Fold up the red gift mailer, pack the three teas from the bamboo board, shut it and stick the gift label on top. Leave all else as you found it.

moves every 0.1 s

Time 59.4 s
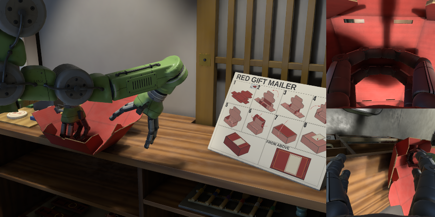C518 R474613544448582524423443527126t518427647i518574647m482574647r482426647e441561491 L415645594504600503553495585000t519506627i518496627m482495628r482505628e353587543

R500500502499500499500t500505500i500497500m500497500r500503500 Lt500489490i500519483m500522481r500478481
R498498506497501497500t500511500i500491500m500491500r500509500 Lt500493493i500514488m500517487r500483486
R495495510494502495500t500512500i500489500m500489500r500511500 Lt500497497i500509493m500512492r500488492
R494494512492502494500t500509499i500490499m500490499r500510499 Lt499501500i500503498m500506497r500494497
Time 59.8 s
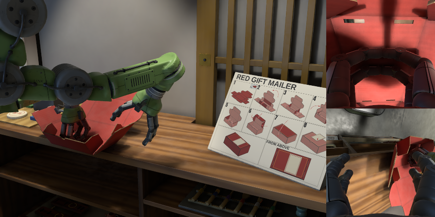C518 R474612546451585521421447530112t518437647i518565647m482565647r482435647e439561492 L415645594504600503553496585000t519507626i518496626m482495627r482506627e353587544

R494494513492502494500t500506499i500490499m500490499r500510499 Lt499505502i500497502m500499501r500500501
R494494513493503494500t500504500i500489500m500489500r500511500 Lt500505503i500495503m500497502r500502502
R494494512493503495500t500504500i500488500m500488500r500512500e497500506 Lt500496498i500507496m500510495r500490494
R494494511493502495500t500506501i500488500m500488500r500512500e498502508 Lt500487492i500518487m500520486r500480485e498504498
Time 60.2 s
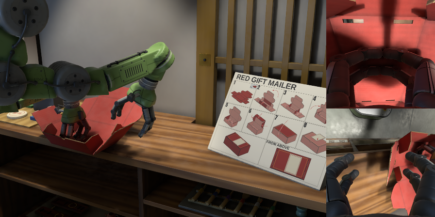C518 R471610551460591513418458539092t518444647i518552647m482552647r482448647e438560494 L415645594504600503553495585000t518510626i518495625m482494626r482506627e353587543

R495494512493502494500t500507500i500488495m500488495r500512495 Lt500483489i500523482m500525481r500475480
R495495512493502494500t500508500i500488490m500488490r500512490 Lt500484491i500523483m500525482r500474481
R494495513493502495500t500508499i500487485m500487485r500513485 Li500524483m500526481r500474481
R494496513493502495500t500509496i500489489m500489489r500511489 Lt500484491i500525482r500473480
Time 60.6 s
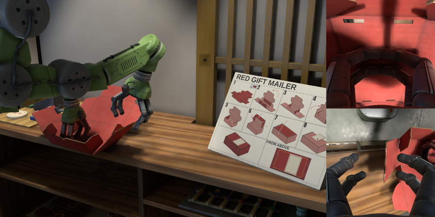C518 R469607556468595504416469545066t518453647i518535637m482535637r482465637e437558498 L415645594504600503553496585000t518506626i518496626m482494627r482505627e354587544

R495498513493501495500t500509492i500497494m500497494r500503494 Lt500484490m500527480
R495499514494501496500t500509488i500497498m500497498r500503498 Lt500483489i500526480r500473479
R495499515494501496500t500511488m500498499 Lm500528479
R495500515494501496500t500509495i500497499m500497499r500503499 Lt500485490i500524482m500526481r500475481
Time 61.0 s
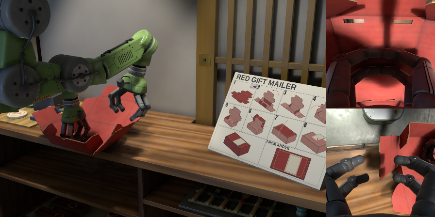C518 R467607561474596495415480549047t518467634i518529631m482529631r482471631e437556504 L415644594504600503553495585000t518506627i518496627m482494628r482505628e353587544

R495502516494501496500t500503504i500490497m500490497r500510497 Lt500489493i500519487m500521486r500480486
R495503516495501497500t500496502i500499500m500499500r500501500 Lt500493496i500514492m500515491r500485491
R495503516495501497500t500500496 Lt500497498i500508496m500510495r500491495
R495504517495500497500t500502494 Lt500502501i500502500m500503499r500497499
